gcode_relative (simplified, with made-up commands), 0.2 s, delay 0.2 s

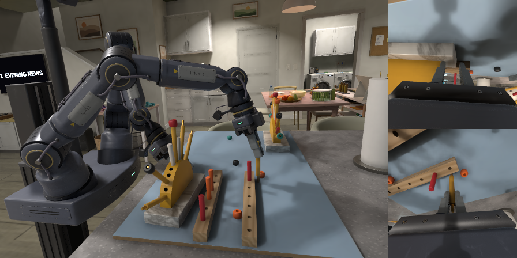R 672 -75 106, 32 -10 -94, 28 96 0, 11. L 450 -87 55, 70 -21 -68, 26 97 -2, 30. Base. Camera 648 -762 361, -23 94 -25, 97 22 -7

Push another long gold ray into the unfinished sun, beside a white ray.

T1 G91 G1 X-5.3 Y0.5 Z26.7 A0.0 B0.0 C0.0 S0.0
